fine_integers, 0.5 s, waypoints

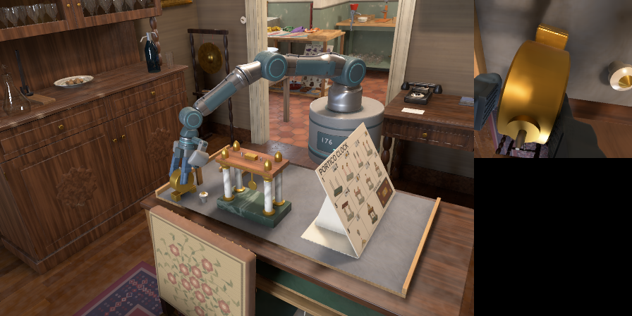R 771 -360 92, 29 -5 -96, 17 99 0, 54. Base. Camera 1615 543 796, -71 -54 -45, -58 82 -6
77147,-36048,9214,2461,28321,-333,5404,0,0,0

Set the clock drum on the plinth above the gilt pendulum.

77178,-36011,9430,2458,28348,-320,3160,6,-6,-2
